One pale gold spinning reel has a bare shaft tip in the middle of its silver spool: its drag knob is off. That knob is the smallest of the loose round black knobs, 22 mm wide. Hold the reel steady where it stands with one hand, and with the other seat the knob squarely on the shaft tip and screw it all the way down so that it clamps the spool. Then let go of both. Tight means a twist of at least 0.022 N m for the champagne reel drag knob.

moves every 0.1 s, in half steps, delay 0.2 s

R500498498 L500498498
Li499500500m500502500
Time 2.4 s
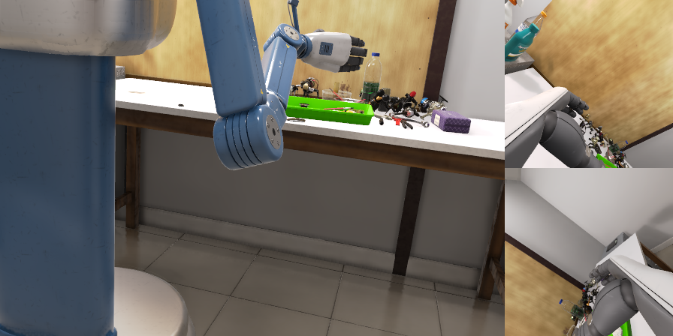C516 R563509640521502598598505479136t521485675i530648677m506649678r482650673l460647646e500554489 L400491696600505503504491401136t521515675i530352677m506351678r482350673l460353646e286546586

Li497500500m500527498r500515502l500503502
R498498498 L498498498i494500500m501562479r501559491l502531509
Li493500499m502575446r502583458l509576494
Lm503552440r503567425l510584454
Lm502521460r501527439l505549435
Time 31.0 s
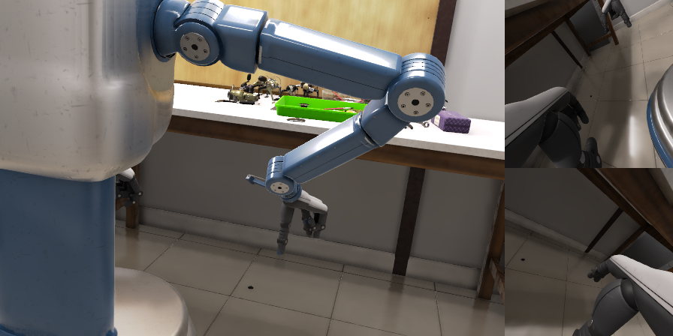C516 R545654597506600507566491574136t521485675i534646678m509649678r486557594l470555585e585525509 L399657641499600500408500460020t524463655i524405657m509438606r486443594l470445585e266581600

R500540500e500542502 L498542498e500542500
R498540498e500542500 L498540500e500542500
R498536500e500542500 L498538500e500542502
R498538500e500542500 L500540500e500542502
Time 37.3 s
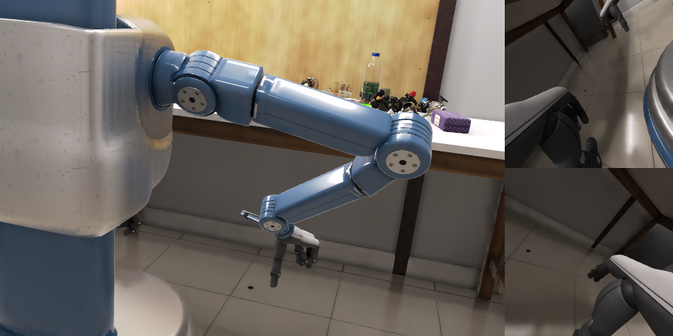C516 R542684604504600506566492575136t521485675i534646678m509649678r486557594l470555585e585557512 L399682641499600500408500460020t524463655i524405657m509438606r486443594l470445585e265609601

R461550586498498502500e483576578
R463548586e477574577
R462550582500498500500
R461550584500496500500
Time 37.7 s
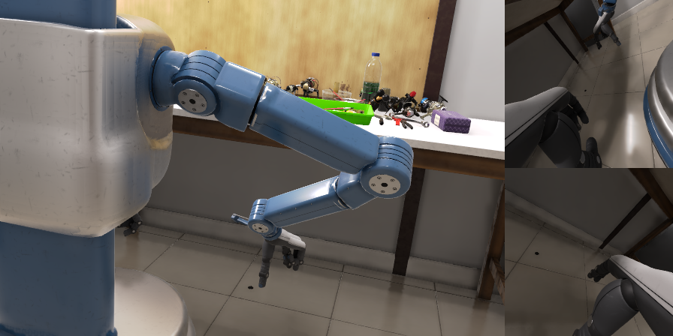C516 R534695622503600504565495576136t521485675i534646678m509649678r486557594l470555585e582574527 L399682641499600500408500460020t524463655i524405657m509438606r486443594l470445585e266609601

R463550584500498502500
R463550584500498502500e463558576
R463550584500498500500e459554577
R463550584500498500500e453552576
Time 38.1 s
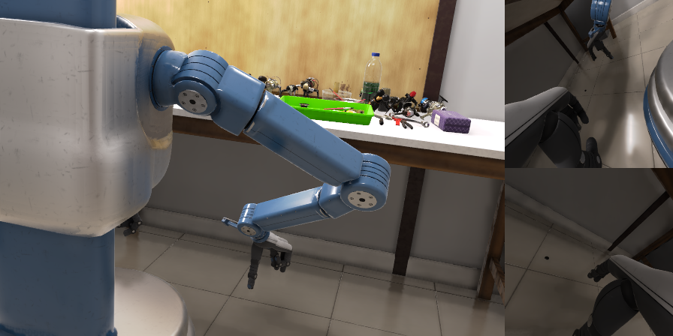C516 R526707640501600502564497577136t521485675i534646678m509649678r486557594l470555585e575588543 L399682641499600500408500460020t524463655i524405657m509438606r486443594l470445585e265609601

R463548584500498502500
R465550585
R469552585500498500500
R476554585e442542571
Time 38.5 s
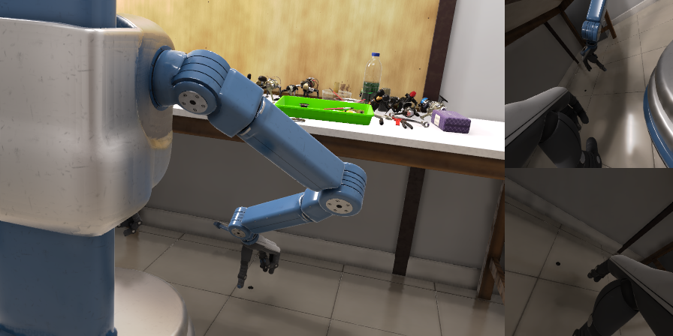C516 R517718658500600500563500578136t521485675i534646678m509649678r486557594l470555585e566599559 L399682641499600500408500460020t524463655i524405657m509438606r486443594l470445585e265609601

R483554586e438536570
R488556585e432536567
R492556586e426534566
R494556587e420534567
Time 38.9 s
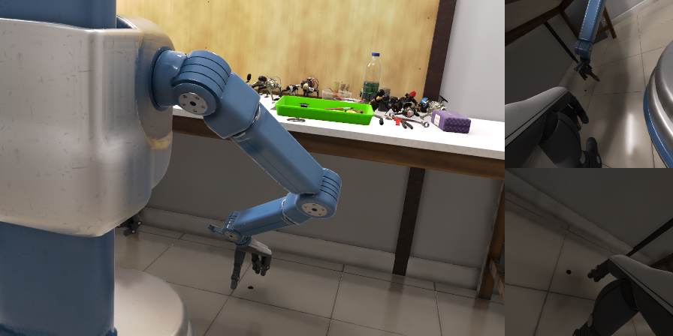C516 R512731676499600499562501578136t521485675i534646678m509649678r486557594l470555585e553608574 L399682641499600500408500460020t524463655i524405657m509438606r486443594l470445585e265609601

R494554583e415532563
R496544567e423526553
R498530549
R499514524
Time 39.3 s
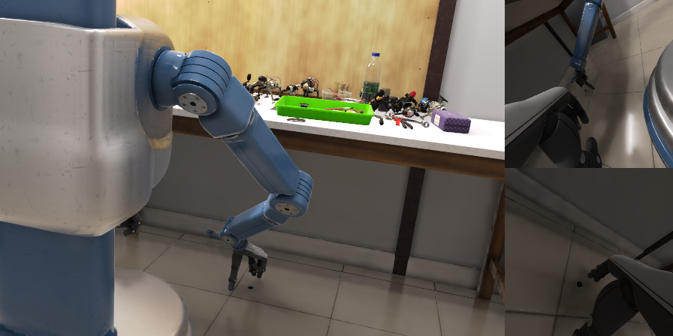C516 R510744695499600498562502579136t521485675i534646678m509649678r486557594l470555585e536615589 L399682641499600500408500460020t524463655i524405657m509438606r486443594l470445585e265609601

hold
R505498497
hold
hold
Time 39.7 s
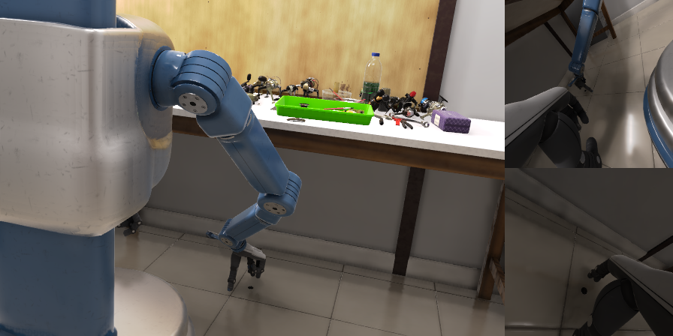C516 R509746699500600499562501578136t521485675i534646678m509649678r486557594l470555585e528617594 L399682641500600500408500460020t524463655i524405657m509438606r486443594l470445585e265609601

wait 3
R502500500
R502500502
hold
hold
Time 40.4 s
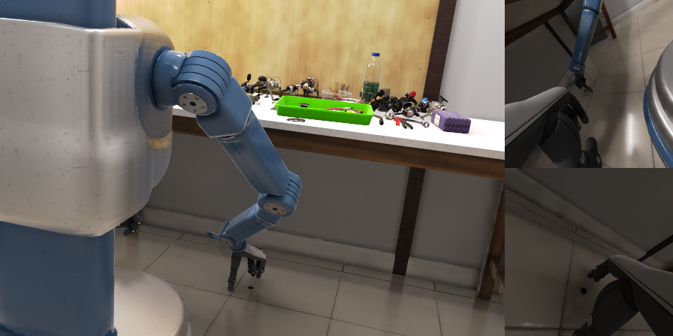C516 R510747700500600500562500578136t521485675i534646678m509649678r486557594l470555585e528617594 L398682641500600500408500460020t524463655i524405657m509438606r486443594l470445585e265609601

hold
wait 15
R498502498
R498506498
R499508496
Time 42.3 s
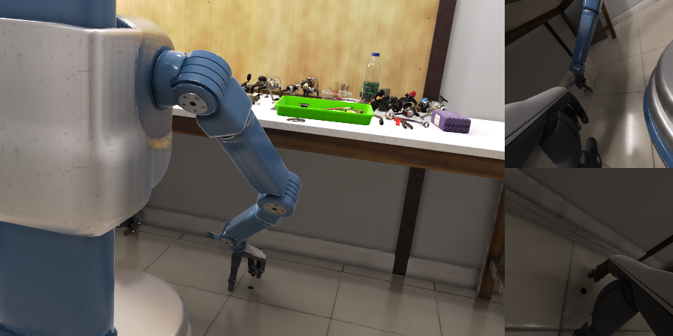C516 R510747700500600500562500578136t521485675i534646678m509649678r486557594l470555585e527617594 L399682641500600500408500460020t524463655i524405657m509438606r486443594l470445585e265609601

R498508498
R497508497
R497508497
R499508496
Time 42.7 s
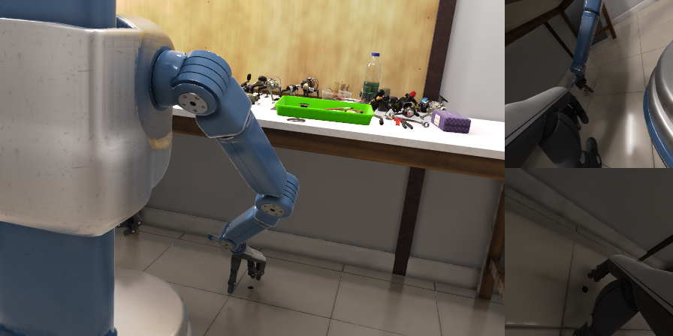C516 R509749699500600500562500578136t521485675i534646678m509649678r486557594l470555585e526618594 L399682641500600500408500460020t524463655i524405657m509438606r486443594l470445585e265609601

R499508496
R498506498
R498506498
R498506498
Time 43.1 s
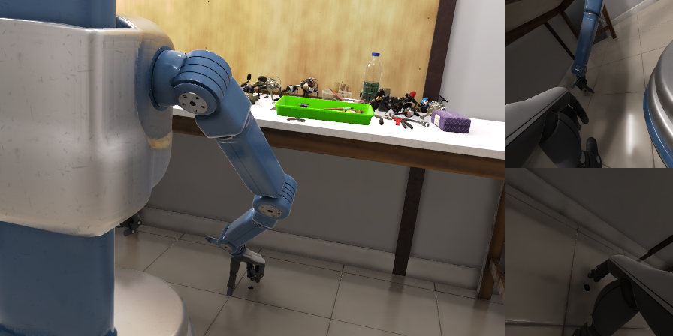C516 R509751698500600500562500578136t521485675i534646678m509649678r486557594l470555585e525619594 L399682641500600500408500460020t524463655i524405657m509438606r486443594l470445585e265609601

R498508498
R498506500
R500506500
R500506500
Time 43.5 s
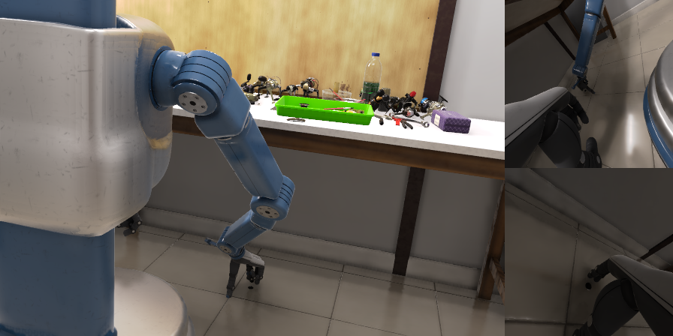C516 R509753698500600500562500578136t521485675i534646678m509649678r486557594l470555585e523620594 L399682641500600500408500460020t524463655i524405657m509438606r486443594l470445585e265609601

R500508500
R500506498
R500506498
R500498500
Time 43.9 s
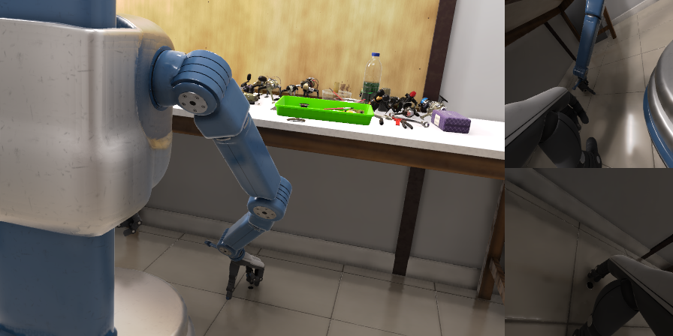C516 R509755698500600500562500578136t521485675i534646678m509649678r486557594l470555585e521621594 L399682641500600500408500460020t524463655i524405657m509438606r486443594l470445585e265609601

hold
hold
hold
hold
hold
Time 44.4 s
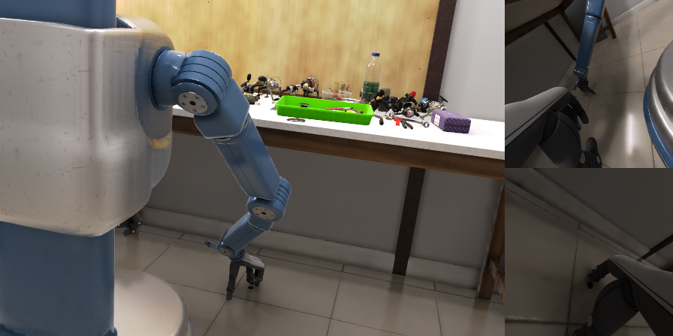C516 R509755698500600500562500578136t521485675i534646678m509649678r486557594l470555585e520621594 L399682641500600500408500460020t524463655i524405657m509438606r486443594l470445585e265609601

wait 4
R500498498
R497498493
R492500490
R488500487
R487500483
R483500482500502500500
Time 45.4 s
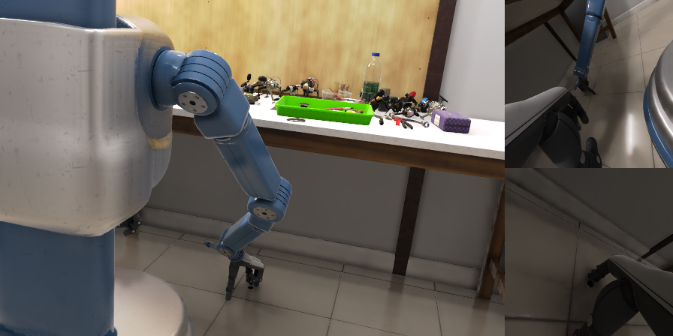C516 R508756697500600500562500578136t521485675i534646678m509650678r486557594l470555585e521621593 L399682641500600500408500460020t524463655i524405657m509438606r486443594l470445585e265609601

R480500481500504500500
R471500475500506502500
R466500470500508502500
R462502467500510502500m500498500
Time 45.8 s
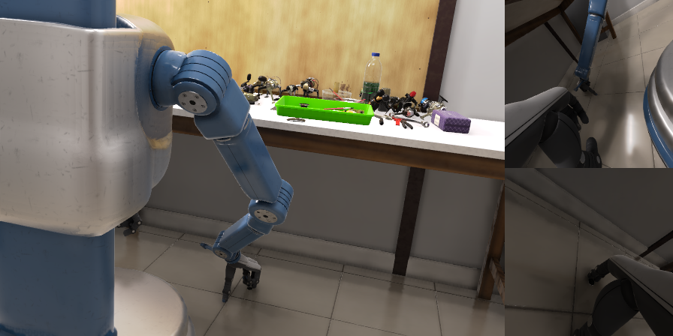C516 R505756694500600500563499577136t521485675i534646678m509650678r486557594l470555585e522623591 L399682641500600500408500460020t524463655i524405657m509438606r486443594l470445585e265609601

R460502467500508500500
R460502467500506500500
R460502469
R462500469498502502500
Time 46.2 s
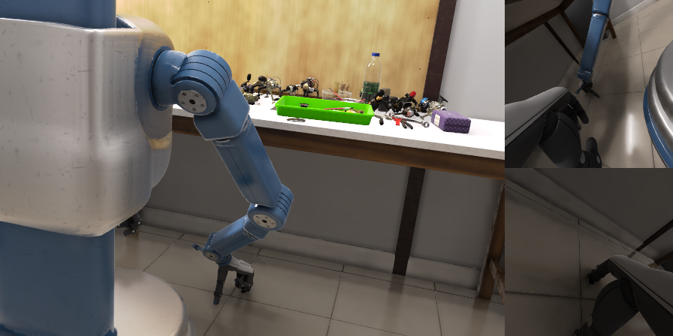C516 R497756687500600501568499573136t521485675i534646678m509650678r486557594l470555585e521625587 L399682641500600500408500460020t524463655i524405657m509438606r486443594l470445585e265609601

R460500469498502502500
R460502469500502502500
R460502469500502502500m501498501
R460502467498502502500
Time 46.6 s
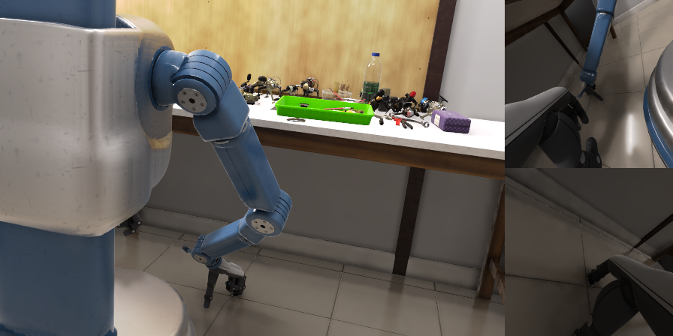C516 R489756680500600501570499571136t521485675i534646678m509650678r486557594l470555585e520628583 L399682641500600500408500460020t524463655i524405657m509438606r486443594l470445585e265609601

R458502466498502502500m500497501
R458502468498502502500
R458502468498504502500m500496501
R458502468m500495501
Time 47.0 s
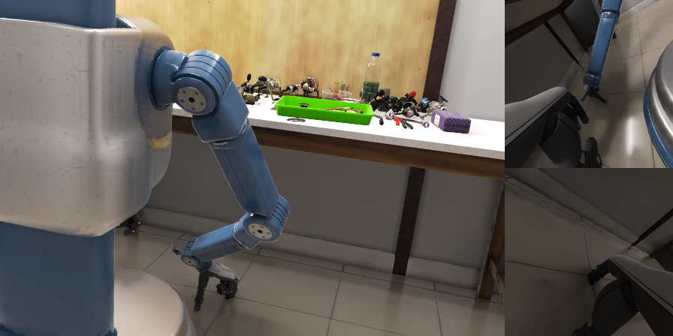C516 R481756674501600501571499570136t521485675i534646678m510651678r486557594l470555585e519631579 L399682641500600500408500460020t524463655i524405657m509438606r486443594l470445585e265609601

R460502469500502502500
R460502467
R460502467498502502500m500496500
R458502468498504502500
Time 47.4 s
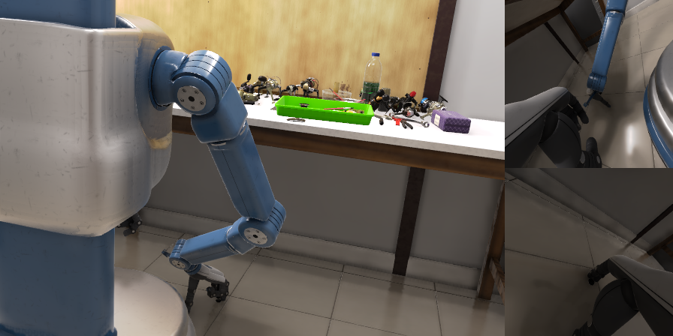C516 R472756667501600501573498569136t521485675i534646678m509649678r486557594l470555585e516634576 L398682641500600500408500460020t524463655i524405657m509438606r486443594l470445585e265609601

R460502469
R471502475
R481500484
R486500489m499498501
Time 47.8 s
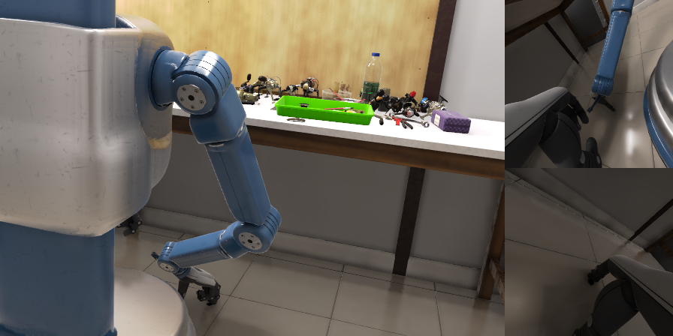C516 R464756660501600501574498567136t521485675i534646678m509648678r486557594l470555585e512637573 L398682641500600500408500460020t524463655i524405657m509438606r486443594l470445585e265609601

R489502494
R495502497500502502500
hold
hold
